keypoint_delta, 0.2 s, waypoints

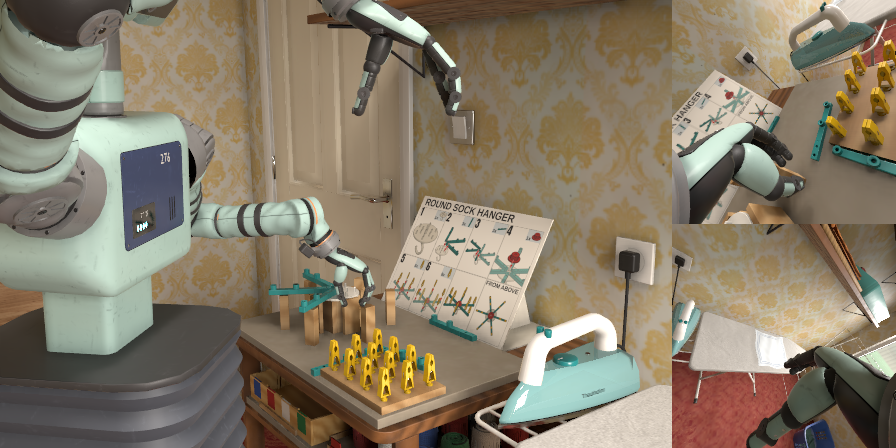R 73 29 760, 0 100 0, 98 0 -20, 81, tips 13 -10 103, 18 89 104, 3 90 105. L 22 442 1356, -1 100 -2, -99 -1 -11, 23, tips 13 -21 105, 17 -57 105, 4 -58 105. Base. Camera 567, -1 20 98, 100 3 0

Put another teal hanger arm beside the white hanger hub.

R500501500500499501500500501 L500540438508500493492500515t499500500i500500500m500500500
